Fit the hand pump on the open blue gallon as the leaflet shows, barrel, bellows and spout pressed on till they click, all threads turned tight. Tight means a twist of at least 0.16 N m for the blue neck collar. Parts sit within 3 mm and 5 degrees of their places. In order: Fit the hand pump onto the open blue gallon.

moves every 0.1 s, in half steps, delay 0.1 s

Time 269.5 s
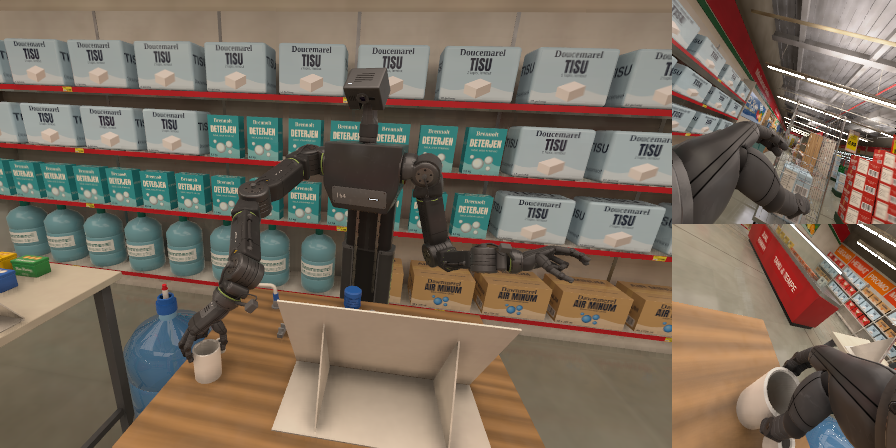C518 R431629399500600500414500449053t512508604i520573605m505573605r492534555l482533549e440559482 L647577422561517423426548452060t513497605i520424605m506424606r492466555l483468550e597608515

Rl500500498
Rt505545484i498474496m499477494r500500498l500500498
R500496502r500500498
R500484502r500500498l500500498
R500466502
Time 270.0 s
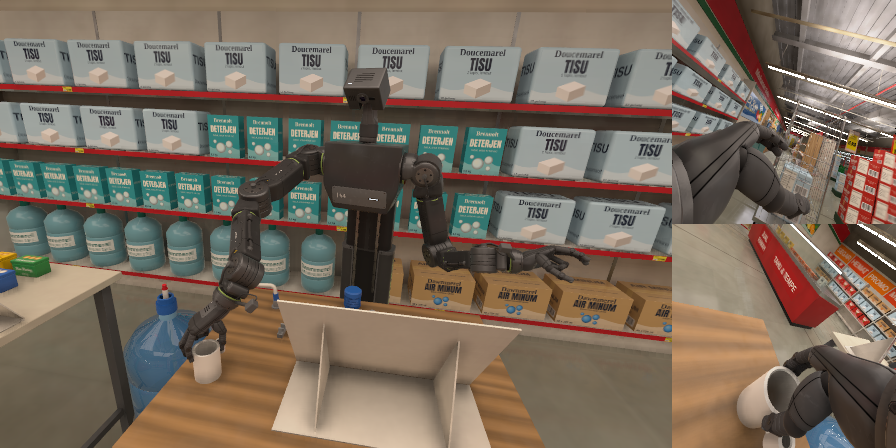C518 R431629399500600500414500449051t512509604i520573605m505572605r492534551l482533546e440559482 L647577422561517423426548452060t513497605i520424605m506424606r492466555l483468550e597608515

R500434502t505545483r499500498l500501498e473460502
R499410504
R499408504
R499424504r500501498l500501499
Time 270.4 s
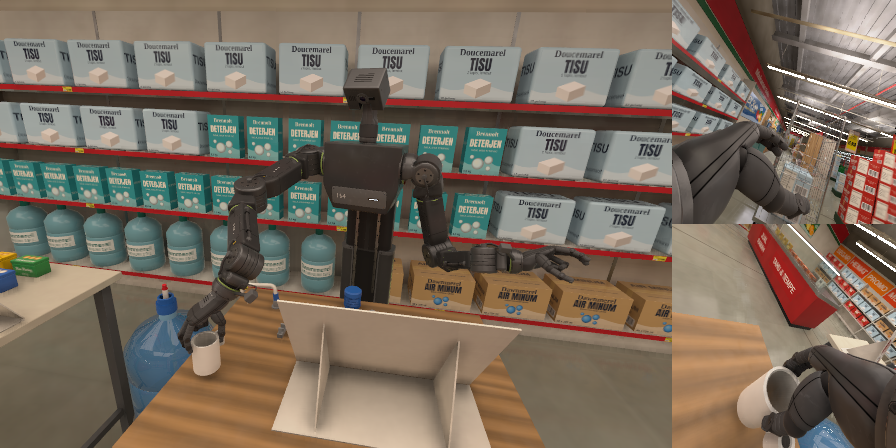C518 R431621399500600500414500449051t512509604i520573605m505572605r491534549l482534544e436554483 L647577422561517423426548452060t513497605i520424605m506424606r492466555l483468550e597608515

R500450502
hold
hold
hold
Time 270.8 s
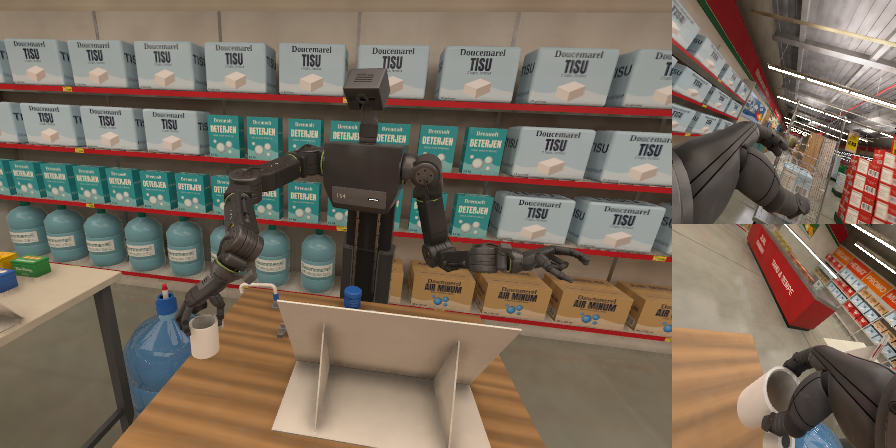C518 R431611399500600500414500449051t512509604i520573605m505572605r492535548l482535543e433549484 L647577422561517423426548452060t513497605i520424605m506424606r492466555l483468550e597608515

hold
hold
B497494503
B493483507
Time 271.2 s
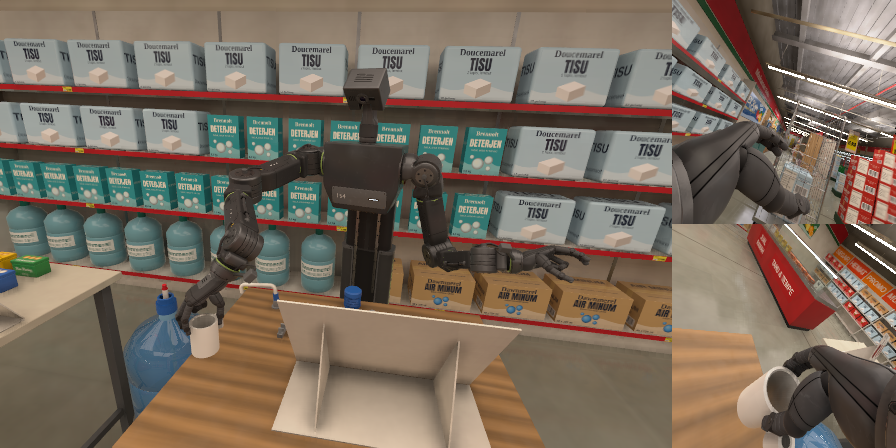C518 R431611399500600500414500449051t512509604i520573605m505572605r492535547l482535543e433549484 L647578423562517423426548452060t513497605i520424605m506424606r492466555l483468550e596608516

B488470512
B483459516
B479451520
B477445523
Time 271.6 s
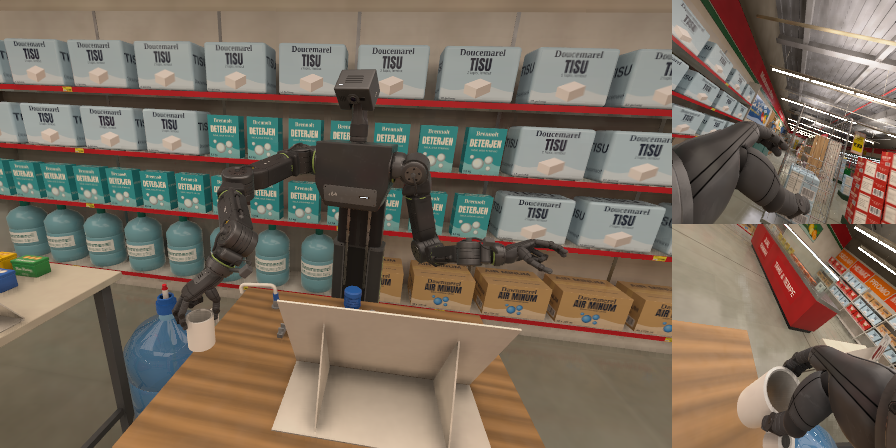C518 R426611405500600500416500445051t512509604i520573605m505572605r492535547l482535543e425549489 L641577437565517425428548449060t513497605i520424605m506424606r492466555l483468550e588608526

R502498502 B477442524
B477443523
B478446522
B480452520
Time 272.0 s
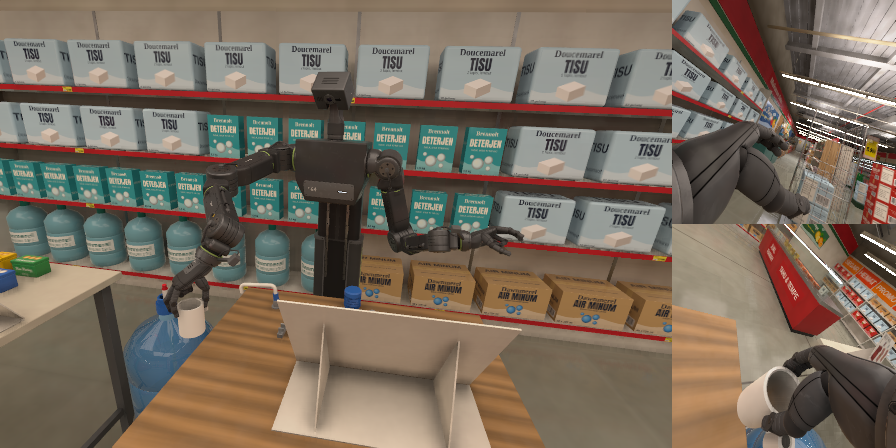C518 R416611416500600500420500440051t512509604i520573605m505572605r492535547l482535543e410549499 L628577463570517430432548444060t513497605i520424605m506424606r492466555l483468550e570608547

B484460517
B488471512
B493483507
hold
